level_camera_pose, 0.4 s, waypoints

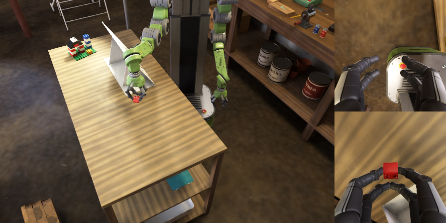R -178 985 1038, 0 100 -1, -97 0 23, 25, tips 19 -19 146, 18 22 146, -18 5 141, -18 -5 141. L 366 1423 1403, 0 100 0, -100 0 -5, 49, tips 18 33 146, 18 -33 146, -18 -33 146, -18 33 146. Base. Camera 1865, -1 73 68, 100 2 0
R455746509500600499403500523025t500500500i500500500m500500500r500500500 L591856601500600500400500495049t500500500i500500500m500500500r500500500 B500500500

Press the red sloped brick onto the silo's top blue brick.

R433739529500600500436500576010t500529485i500458477m500479487r500521487 L591856601500600500400500495050t500501501i500500501m500500501r500500501
